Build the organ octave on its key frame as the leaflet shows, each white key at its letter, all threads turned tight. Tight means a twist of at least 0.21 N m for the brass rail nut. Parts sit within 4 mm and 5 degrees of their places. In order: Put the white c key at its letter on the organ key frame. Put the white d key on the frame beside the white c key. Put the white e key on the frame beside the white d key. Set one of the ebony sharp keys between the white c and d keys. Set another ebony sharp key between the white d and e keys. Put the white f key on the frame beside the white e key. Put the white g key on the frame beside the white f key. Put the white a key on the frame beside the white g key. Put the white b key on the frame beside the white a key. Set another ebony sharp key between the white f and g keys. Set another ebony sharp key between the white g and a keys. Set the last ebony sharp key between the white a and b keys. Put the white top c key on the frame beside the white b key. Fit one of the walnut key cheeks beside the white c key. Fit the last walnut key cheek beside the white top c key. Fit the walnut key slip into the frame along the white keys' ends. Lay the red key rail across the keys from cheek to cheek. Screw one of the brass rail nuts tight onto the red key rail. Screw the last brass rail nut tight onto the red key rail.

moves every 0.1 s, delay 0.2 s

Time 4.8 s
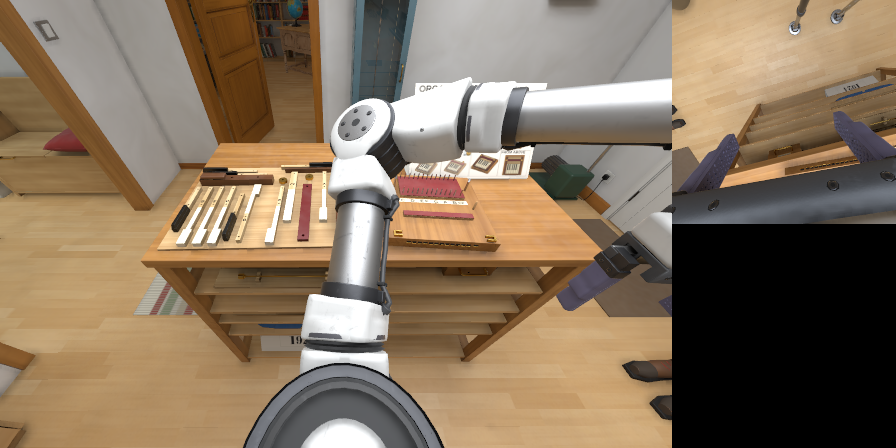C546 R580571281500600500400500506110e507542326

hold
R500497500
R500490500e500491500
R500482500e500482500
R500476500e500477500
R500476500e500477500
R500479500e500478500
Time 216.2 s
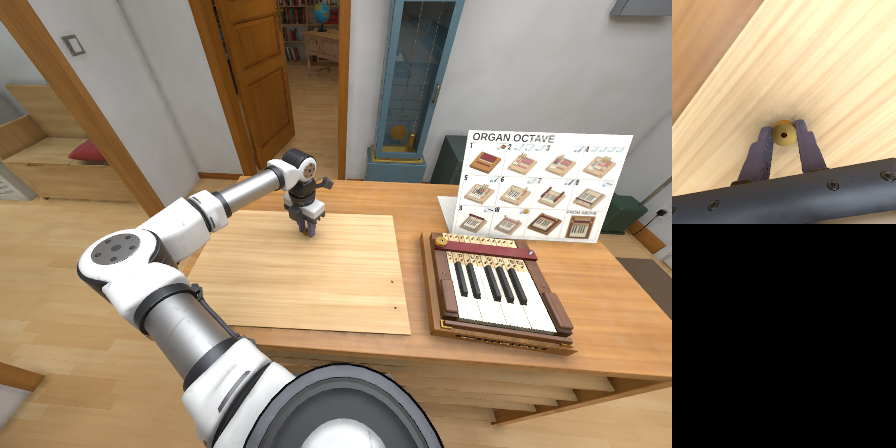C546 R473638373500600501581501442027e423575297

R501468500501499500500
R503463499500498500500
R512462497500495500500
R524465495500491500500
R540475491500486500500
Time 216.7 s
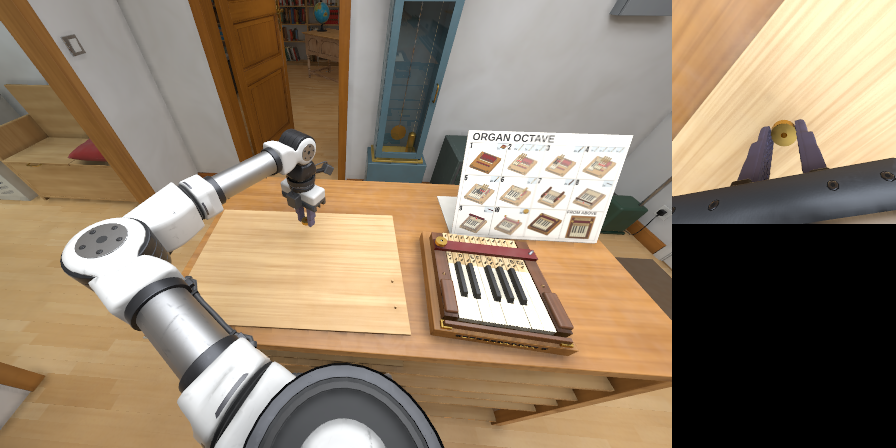C546 R474624372500600501583501444027e423569296

R553487489499481500500
R560495487499478500500
R562499487500477500500
R563500487501477499500e529493526
R563500486500477499500e531495526
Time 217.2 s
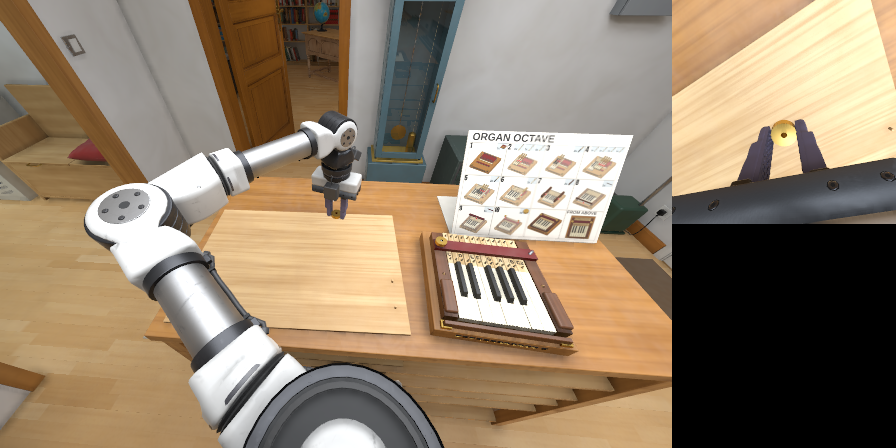C546 R499615367499600501596501472027e431560304

R562500486500476499500e535493526
R562500487500476500500e539492526
R563500487500477500500
R563500487500477499500
R563500487500476499500
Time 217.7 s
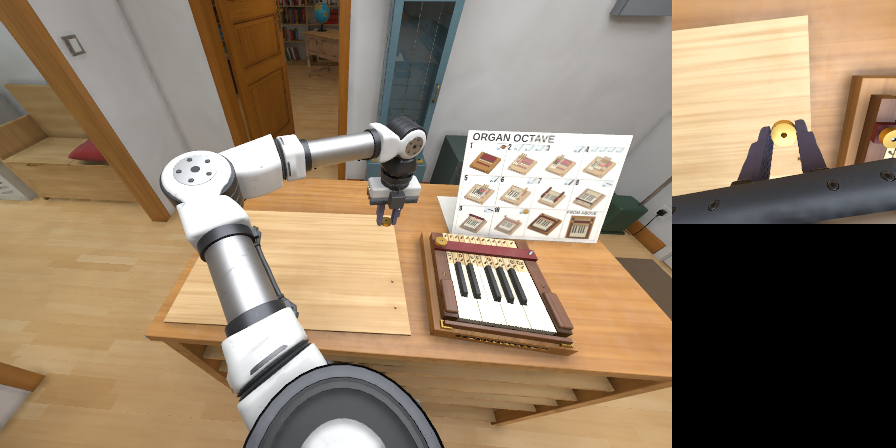C546 R531615360500600501599500513027e449556317

R562500487500476499500
R562500487500477500500
R562500486500477500500
R563500486500476499500
R563500487501476499500
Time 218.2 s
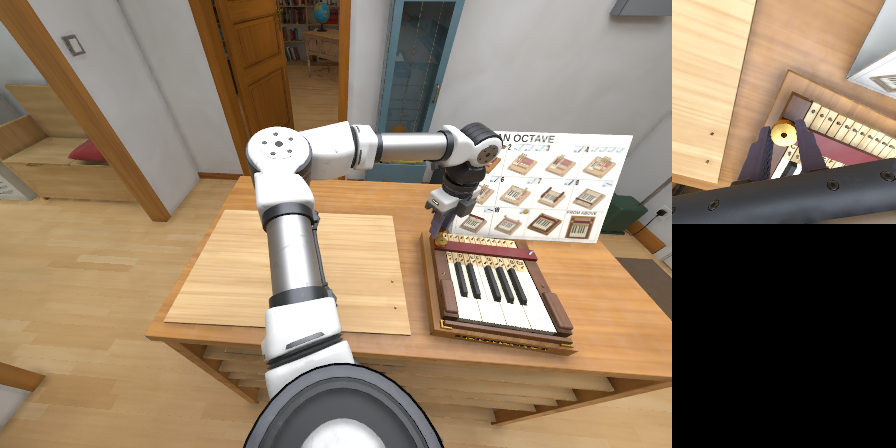C546 R564615353500600500585500553027e474552328

R563500487501477500500
R563500487500477500500
R563500487500477500500
R562500487500477499500
R560501487501478499500
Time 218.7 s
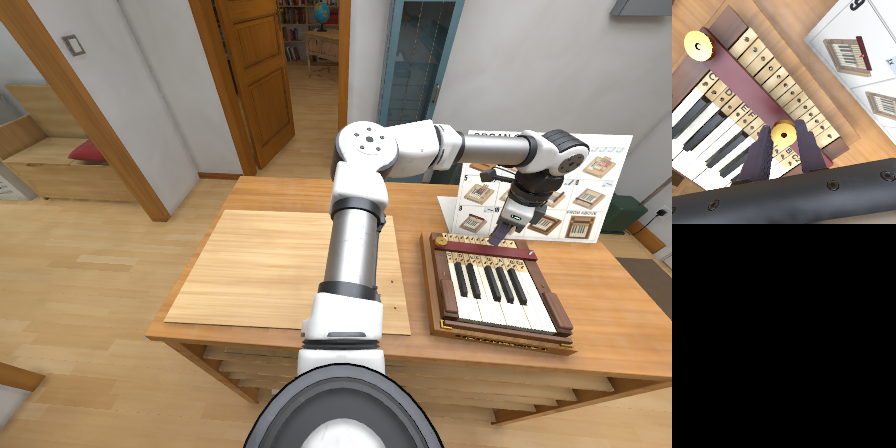C546 R597615347500600500556500583027e505551330

R554502489501479499500
R540504492501485500500
R525506495500491500500
R513505498500495499500
R507503499500497499500
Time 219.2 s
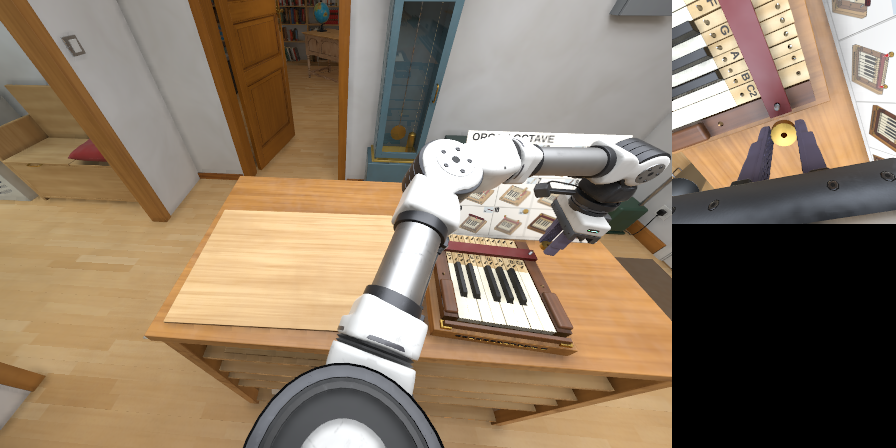C546 R624617341500600501525499597027e534555323

R503501500
hold
hold
hold
R490500501500498500500
R481501502500496500500
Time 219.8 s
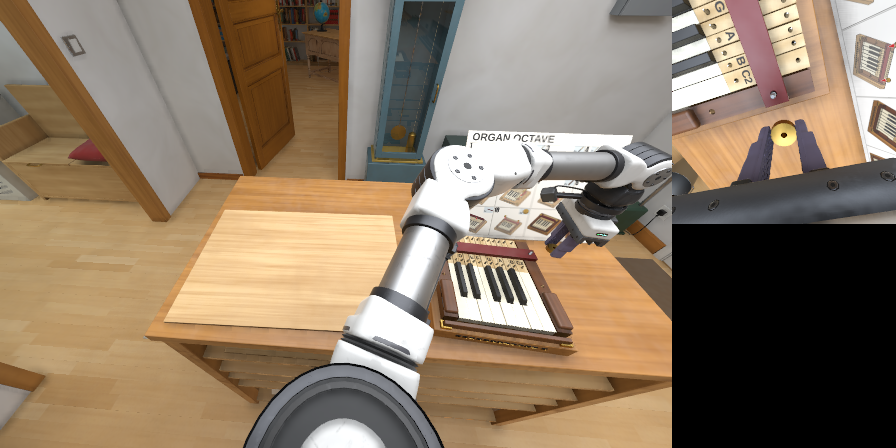C546 R627618340501600501521499598027e538556322

R476501504500495500500
R479502503500496500500
R487505501
R495507500
R500508500
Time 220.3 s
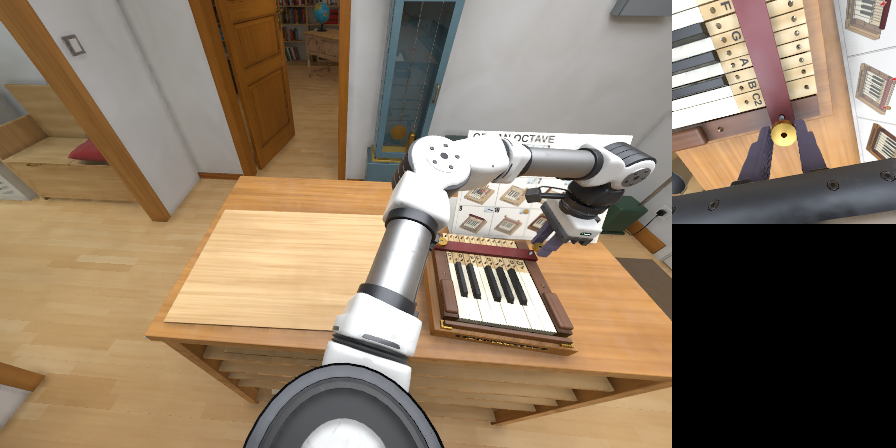C546 R618618341501600501515499599027e529554325

R500507500
R500504500
hold
hold
R500502500500523500500
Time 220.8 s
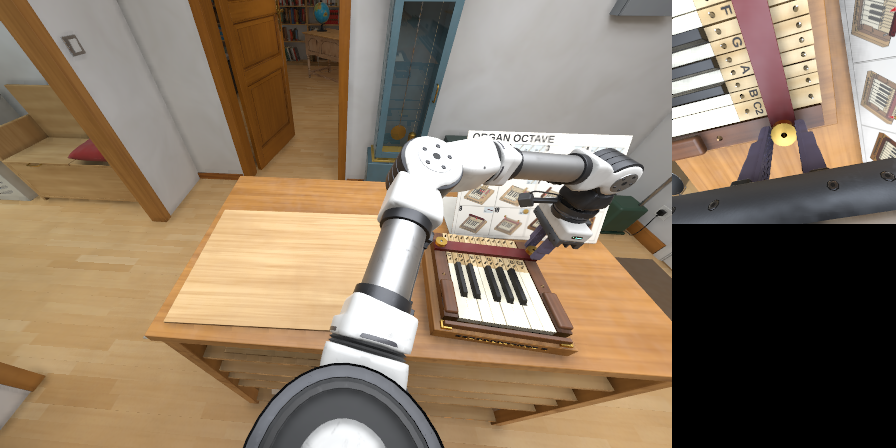C546 R617621342501600501515499599027e528555326

R500502500500546501500
R500502500500557501500
R500502500500558500500
R500501500500559500500
R500501500500559500500
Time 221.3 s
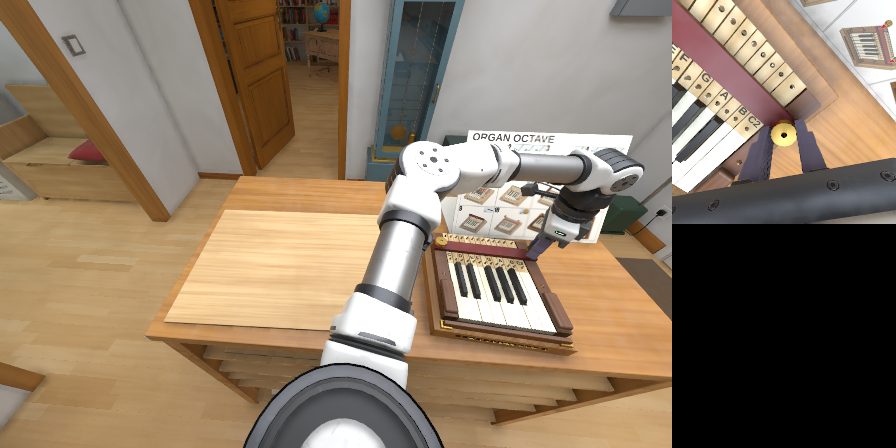C546 R617621342500600501569499572027e528557326

R500501500500559500500
R500501500500559501500
R500501500500559501500
R500501500500558500500
R500501500500558501500
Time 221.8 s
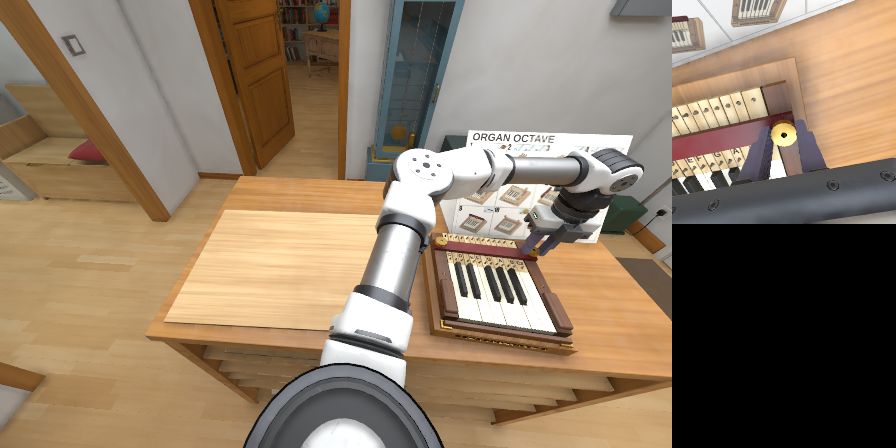C546 R617621342501600501599500486027e527561327

R500501500500558501500
R500501500500558501500
R500501500500558500500
R500501500500558500500
R500501500500559501500
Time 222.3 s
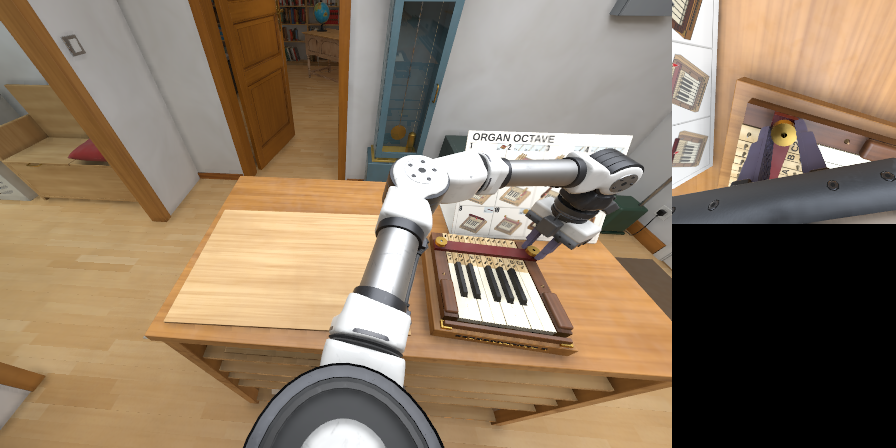C546 R617621342500600501528501404027e527564328

R500500500500559501500
R500500500500558500500
R500500500500558500500
R500500500500558500500
R500500500500558500500
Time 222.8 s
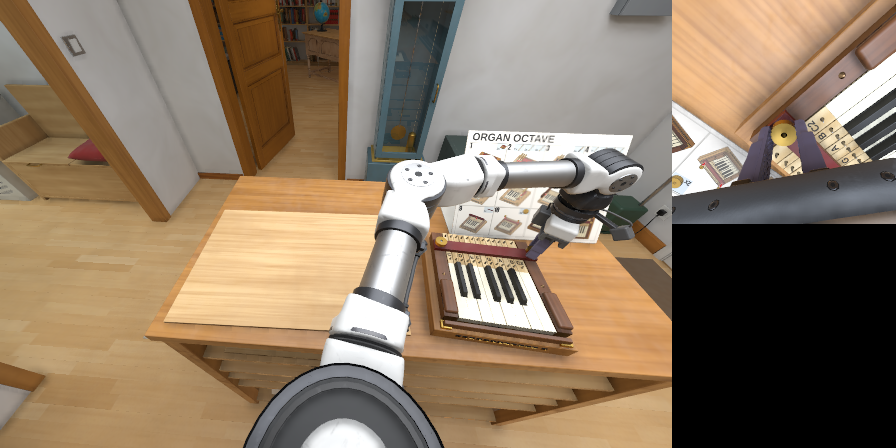C546 R617621342501600501431501428027e527566329

R500500500500558501500
R500500500500558501500
R500500500500558500500
R500500500500558501500
R500500500500558501500
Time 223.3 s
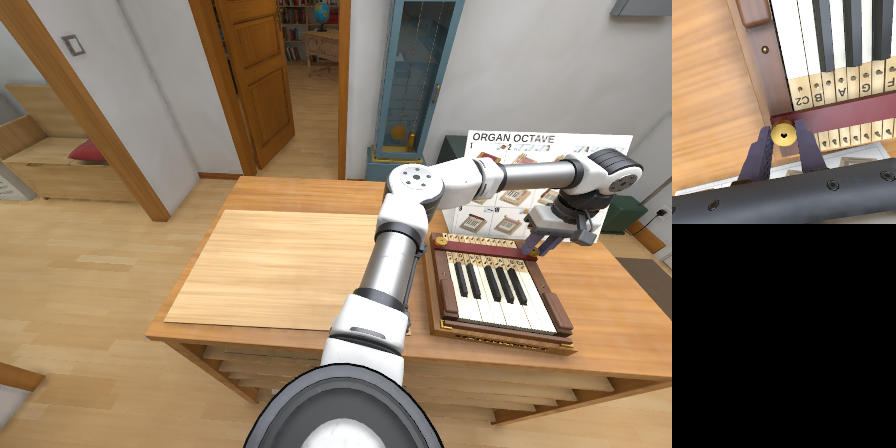C546 R617621342500600501403500523027e527568329

R500500500500558500500
R500500500500554500500
R500500500501535500500
R500500500501514500500
hold
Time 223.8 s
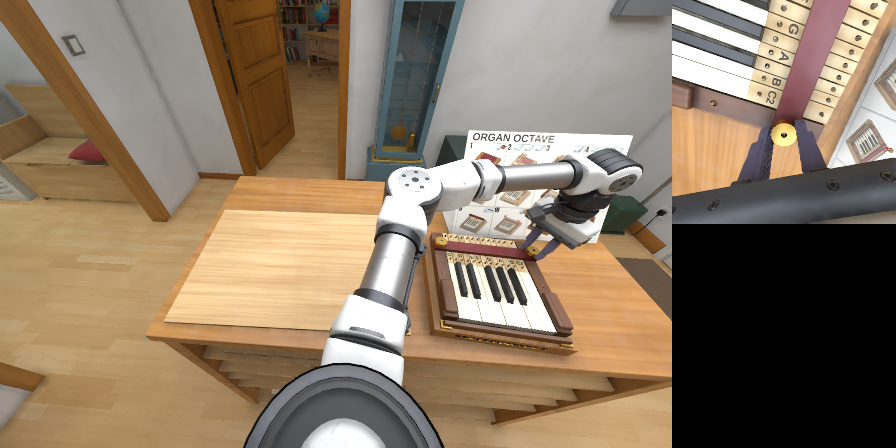C546 R617622342500600500466500594027e527569329

hold
R500500500500500500510
R500500500500500500508
hold
hold
R500500500500496500500
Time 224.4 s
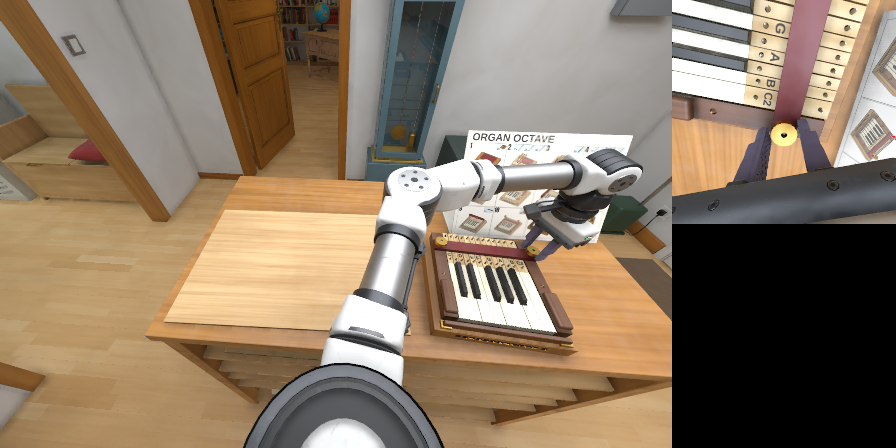C546 R617622341501600501471500596037e527570329

R500500500500476500500
R500500500500453500500
R500500500500441500500
R500500500500439500500
R500500500500438500500e501502500
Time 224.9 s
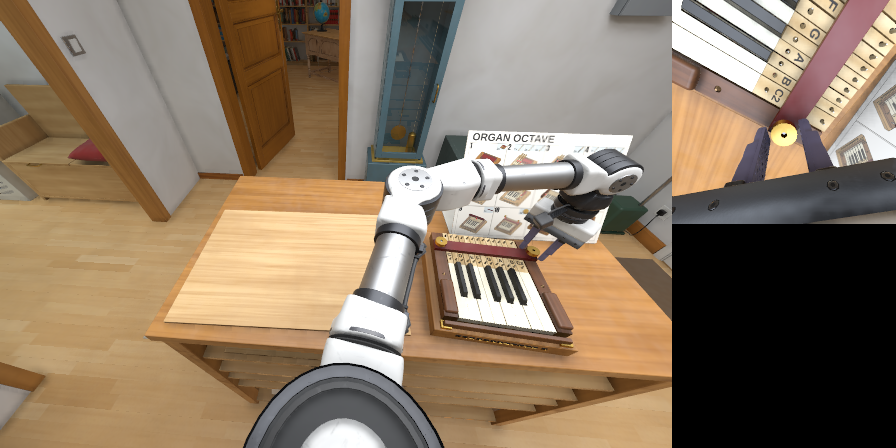C546 R617621342500600501433500574034e527569329

R500500500500438499500
R500500500500438499500
R500500500500438500500
R500500500500439500500
R500500500500439499500
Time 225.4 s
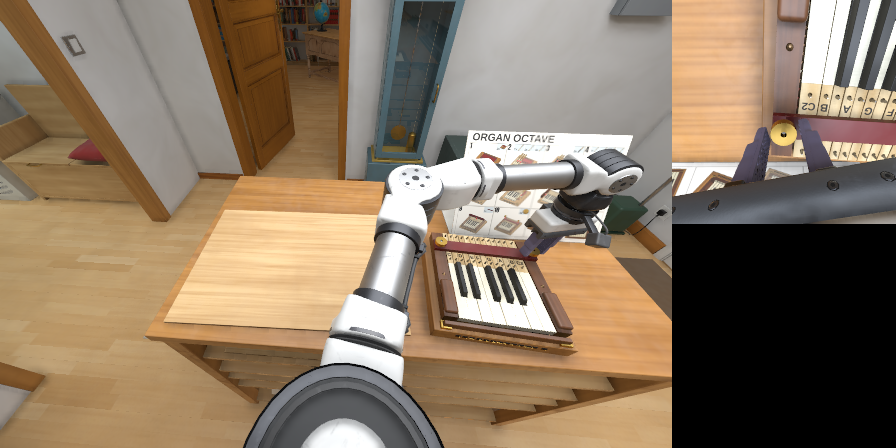C546 R617622342500600501401501484034e527569329

R500500501500438499500
R500500500500438499500
R500500500500438500500
R500500500500439500500
R500500500500439500500
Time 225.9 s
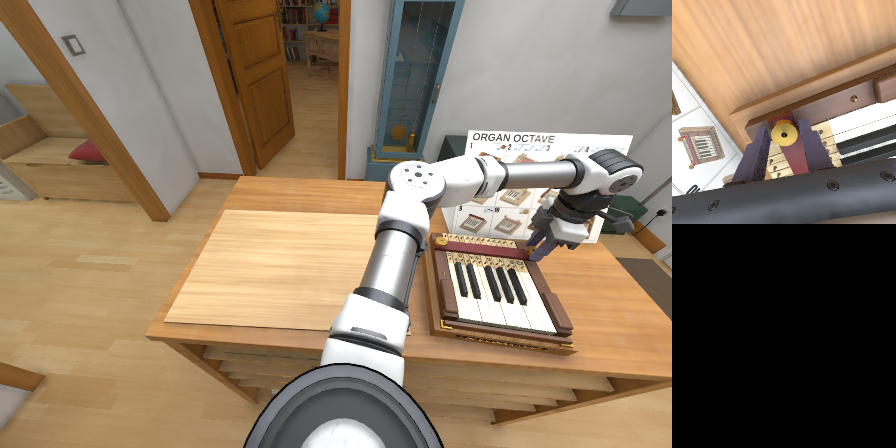C546 R617622342500600501481501402034e527567329

R500500500500438499500
R500500500500438499500
R500500500500438500500
R500500500500439500500
R500500500500439500500
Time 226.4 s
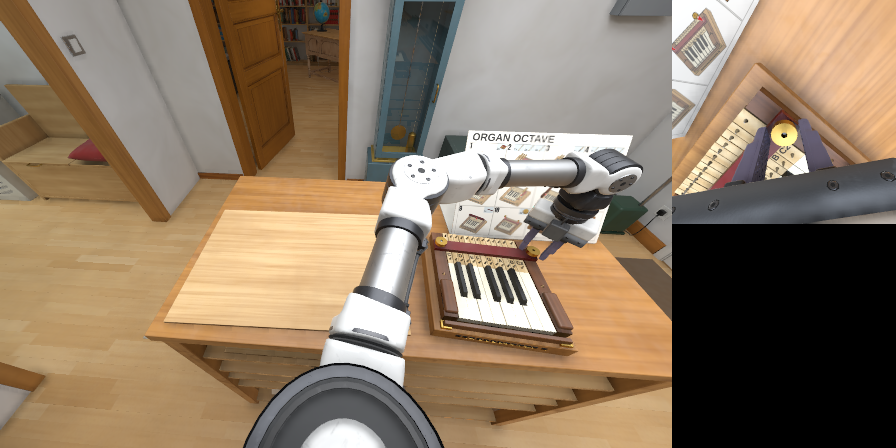C546 R617622342501600501579500439034e527564328

R499500500500438500500
R500500500500438500500
R500500500500438500500
R500500500500439500500
R500500500500439500500
